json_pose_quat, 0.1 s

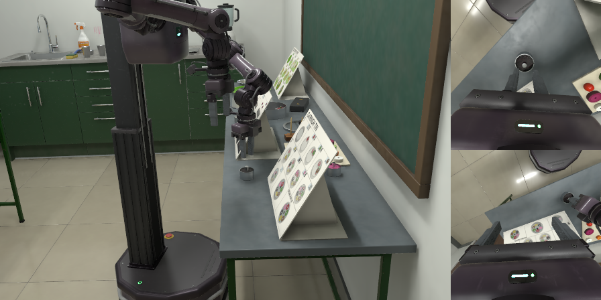R 358 -348 304, 2 -1 -100, 9 100 -1, 110. L 398 -134 100, 0 0 -100, 56 83 0, 29. Base. Camera 674 -1613 684, -22 91 -35, 97 22 -4
{"right": {"position": [0.358, -0.348, 0.304], "rotation": [0.008, 0.047, 0.999, -0.003], "gripper": 0.110}, "left": {"position": [0.398, -0.134, 0.100], "rotation": [0.002, -0.291, -0.957, 0.000], "gripper": 0.029}, "base": [0.000, 0.000, 0.000]}

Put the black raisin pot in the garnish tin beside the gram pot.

{"right": {"rotation": [0.007, 0.047, 0.999, -0.003]}, "left": {"position": [0.395, -0.133, 0.083], "rotation": [0.001, -0.291, -0.957, -0.001]}}
